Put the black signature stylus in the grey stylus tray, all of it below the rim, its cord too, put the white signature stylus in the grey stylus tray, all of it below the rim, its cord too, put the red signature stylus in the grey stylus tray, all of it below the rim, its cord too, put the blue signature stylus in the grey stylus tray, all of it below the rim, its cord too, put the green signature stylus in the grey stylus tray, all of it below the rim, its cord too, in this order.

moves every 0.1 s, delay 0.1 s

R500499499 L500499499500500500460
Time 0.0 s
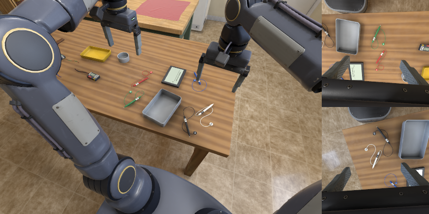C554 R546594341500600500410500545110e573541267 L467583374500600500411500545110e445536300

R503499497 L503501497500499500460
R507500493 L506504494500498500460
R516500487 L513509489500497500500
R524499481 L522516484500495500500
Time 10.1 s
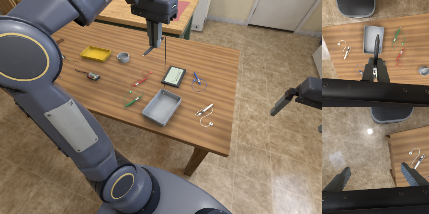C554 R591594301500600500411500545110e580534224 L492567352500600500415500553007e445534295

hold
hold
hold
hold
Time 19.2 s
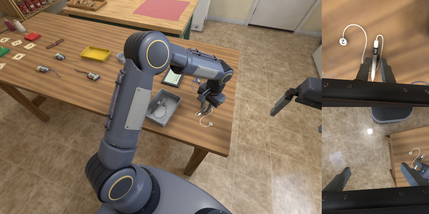C554 R591594301500600500411500545110e580534223 L551655354499600500438500579023e489556326

L499503499
hold
L499499500
hold
L500499500500500500477
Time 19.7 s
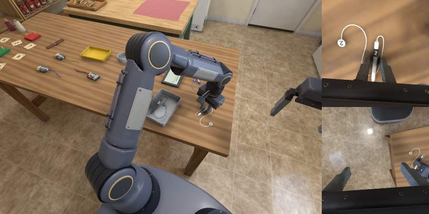C554 R591594301500600500411500545110e580534224 L550656354500600500438500579023e489557327

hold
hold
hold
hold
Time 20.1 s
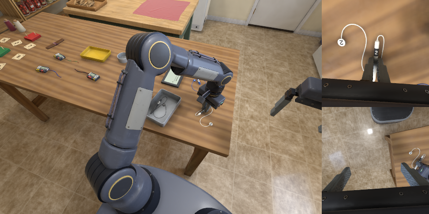C554 R591594301500600500411500545110e580534224 L551656354500600500438500579007e489557327

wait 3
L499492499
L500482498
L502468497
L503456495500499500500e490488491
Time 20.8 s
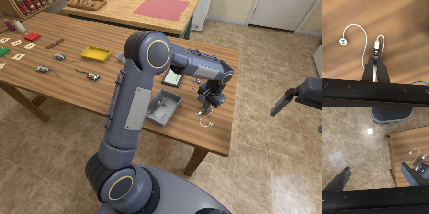C554 R591594301500600500411500545110e580534223 L551650353500600500438500579008e487554325

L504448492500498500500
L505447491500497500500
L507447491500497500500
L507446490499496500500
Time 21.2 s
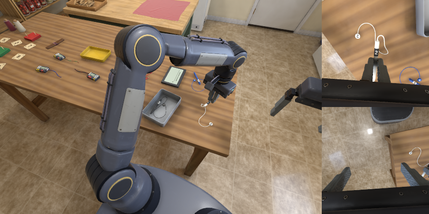C554 R591594301500600500411500545110e580534224 L553628350500600501436500576007e484548319

L506446490499496500500
L506445490500496500500
L506445491501496500500
L505445492501495500500
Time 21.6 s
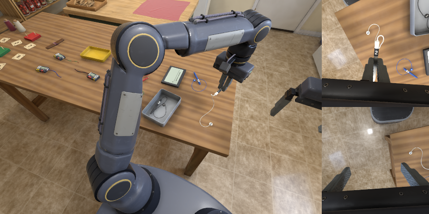C554 R591594301500600500411500545110e580534224 L556604346500600500431500572007e485545313

L501447494501495499500
L496447497501496498500
L487450501501496498500
L479457504502495498500
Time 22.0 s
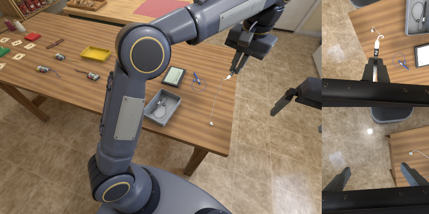C554 R591594301500600500411500545110e580534224 L556580344502600502426501568007e487543310

L469466506501495499500
L459477508500496500500
L451488510499496502500
L446496510498496502500
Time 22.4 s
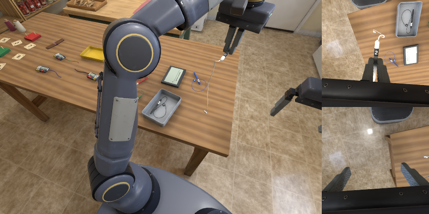C554 R591594301500600500411500545110e580534224 L541567348503600503422501562007e476539308

L446500509498495502500
L448500509498495502500
L453500508499496502500
L458500507500497501500
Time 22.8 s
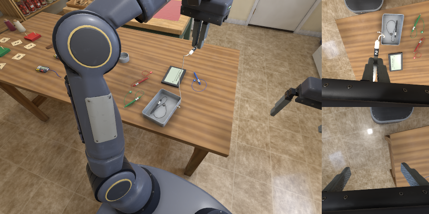C554 R591594301500600500411500545110e580534224 L518567352500600500418500557007e461536304

L465499505500497500500
L472499504
L480499503500499501500
L484499502
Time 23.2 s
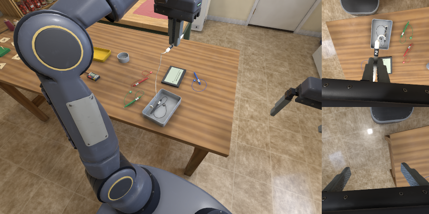C554 R591594301500600500411500545110e580534224 L504567355500600500416500554007e453535301

L491500501500499500500
L496499500
hold
L499499499
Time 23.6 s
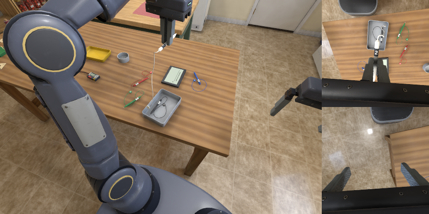C554 R591594301500600500411500545110e580534224 L501567356500600500415500553007e452535301

hold
hold
hold
hold
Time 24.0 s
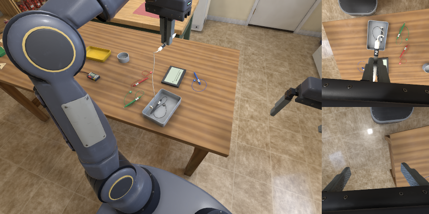C554 R591594301500600500411500545110e580534224 L501567356500600500415500553007e452535301

L500500499
L500500498
hold
L500499499
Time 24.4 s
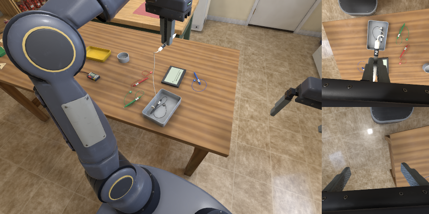C554 R591594301500600500411500545110e580534224 L501567355500600500415500553007e452535301

L500499499
hold
hold
hold
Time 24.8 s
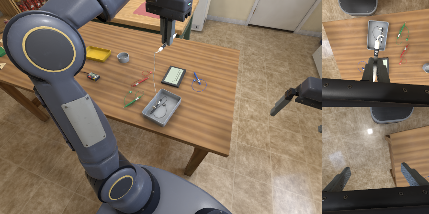C554 R591594301500600500411500545110e580534224 L501567355500600500415500553007e452535301

hold
hold
hold
hold
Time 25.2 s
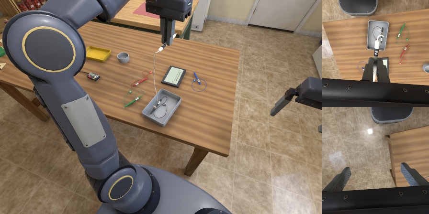C554 R591594301500600500411500545110e580534224 L501567355500600500415500553007e452535301

hold
hold
hold
hold
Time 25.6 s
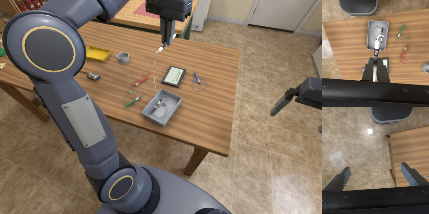C554 R591594301500600500411500545110e580534224 L501567355500600500415500553007e452535301

hold
L499507499
L500517499
L501526501
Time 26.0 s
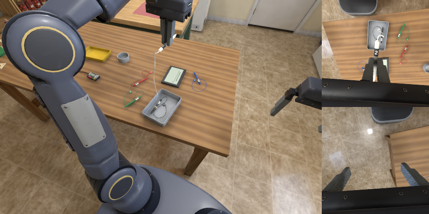C554 R591594301500600500411500545110e580534224 L501570355500600500415500553007e451535300

L504532504
L512532513
L520531522
L524529528
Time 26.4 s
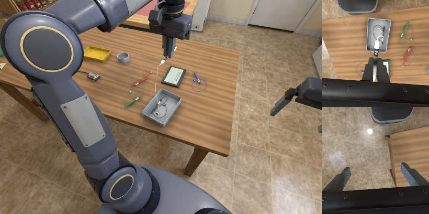C554 R591594301500600500411500545110e580534224 L505583360500600500415500553007e454536304

L523528529
L520528528
L518531527
L511537519e510513520
